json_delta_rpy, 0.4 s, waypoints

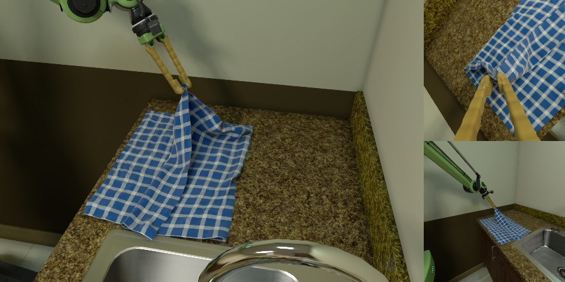R 686 359 1082, 52 -4 -85, -49 -83 -26, 7. Camera 1025 -463 1555, -24 77 -59, 95 30 0

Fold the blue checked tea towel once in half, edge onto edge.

{"arm": {"position": {"x": -63.0, "y": 32.9, "z": -70.0}, "rotation": {"roll": 0.4, "pitch": -10.3, "yaw": -3.2}, "grip": 0.05}}
